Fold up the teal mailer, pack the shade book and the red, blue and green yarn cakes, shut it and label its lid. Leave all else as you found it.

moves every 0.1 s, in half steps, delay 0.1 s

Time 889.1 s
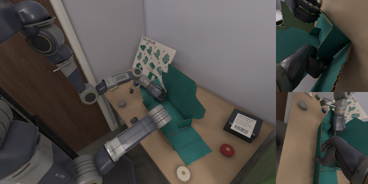C542 R508646350510599500494501600029t522521625i519563624m504567625r488569622l472571609e446607280 L522653402555581522455507589000t516463606i520449606m506454561r490457556l478458551e420607377

R492508503498492500500 L494522497
R510492497503488488500t490512498i502504501m500499500
R525482489506484479500t491516497i502501501m500498500
R530478479506482477500t493514497i502497500 L494518497
R527480469506480477500t493508498i501495499 L494516497
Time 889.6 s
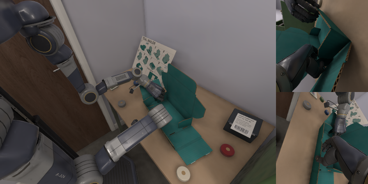C542 R511644349520598503485500599024t522529624i520569625m504566625r488569622l472571609e446607280 L522653402555581521455507589000t516463606i520449606m506454561r490457556l478458551e420607377

R522486462506480477500t493503500i501495499 L494512497
R522494462505482476500t494499500i501495499m500501500 L492510499
R531506469504484478500t494497500 L494506501
R539516474504486480500t494497500i501494499m500502500 L496502502500500502500
R545520477504488480500t495497500 L499496506
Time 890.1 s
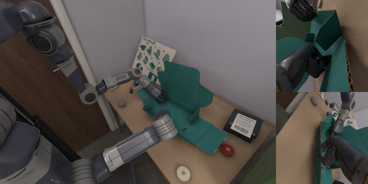C542 R519643341539591514469499595025t520530624i520573626m504567625r488569622l472571609e443607278 L521653401554582521455507589000t516463606i519447607m506454562r490457556l478458551e420608377

R538518482504492484500t495499500 L499496506500502502500
R519510490501496490500t496502500i501493499 L500498504
Rt497506499i501492499m500499500 L498502502500500502500
R498500496
Rt497505499i501493499 L498502500
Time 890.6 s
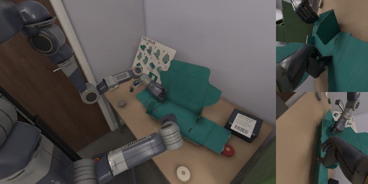C542 R526645339547586518465499594027t519528624i520572626m504567625r488569622l472571609e445607277 L522652402552583520455507589000t517462606i520448606m506454562r490457556l478458551e421607377

Rt497503499
R494502499498502500500t496501500i501494499
R481502504498506500500t496500500i501495499m500501500 L496502502500498498500
R471504511498508500500 L496502504500496498500
R466504515500510500500t497501499 L495504506502494500500
R464506514500512500500 L495504508502494500500
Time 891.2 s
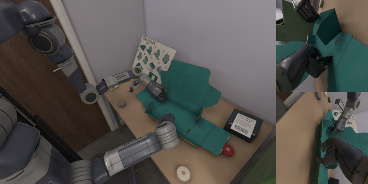C542 R523646340548586516469500595029t518525625i520570625m504568625r488569622l472571609e441608277 L522652402553582521454507588000t516462606i520448606m506455562r490457556l478458551e420607377

R464510514500512502500t497504499 L493504507500494500500
R466510515502512502500t497507499i501496500m500499500 L493504507500494500500
R466510513504512502500t497511498i501494499m500498500 L495504506500494498500
R465510512504512502500 L495504506500494498500
R465510512502512502500t497508498i501496499 L495504506502494500500
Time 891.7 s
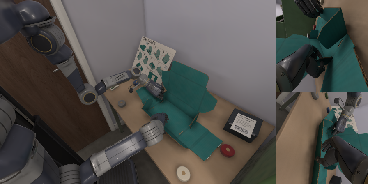C542 R514648343548587512481497598028t519525625i520568625m504567625r488569622l472571609e432609274 L521652404552582524449507586000t516462606i520448606m506454562r490457556l478458551e419608376

R465510512502510504500t496506499i501497500m500501500 L495504506502494500500
R466508513500508502500t496504499i501498500 L495504506500494500500
R473508509500506502500t496503499i501498500 L496506504
Rt495503499i501499500 L496512502
R494504501498500500500t495502500m500501500 L498520500
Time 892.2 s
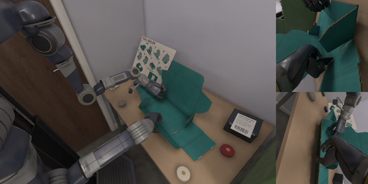C542 R506649346547588510492493599028t520525625i519568625m504567625r488569622l472571609e425608271 L520652405551582527445507583000t516462606i520448606m506454562r490457556l478458551e417608376

L498528500
L500530502
L500524504
Li502512493
hold
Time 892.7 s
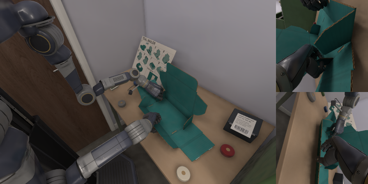C542 R505649346548587510492493599028t520526625i519570626m504568625r488569622l472571609e424608271 L520653405552581528445507583000t515463606i520449606m506454560r490457556l478458551e417608376

Rt495500499
R502504498504500498500 L500526502
R505504490517502494500 L500530500
R510504485527506489500t495501500 L500532500
R514504481532508487500t496503500i501495499m500499500
R518506478532508487500
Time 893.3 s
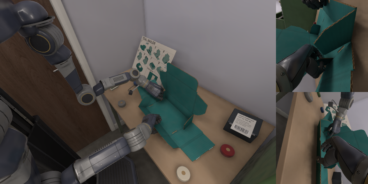C542 R506649345552583519494481598028t518527624i520571626m504568625r488569622l472571609e419608270 L520653405552581528445507583000t515463606i520449606m506454560r490457556l478458551e417608376

R518506478530508487500
R523506472521506490500i500497500m500499500r500495500l500494500
R532504459510504497500t499499500r500493500l500493500
R539502450502502502500t500499500
R542504448500502504500r500496500l501497500
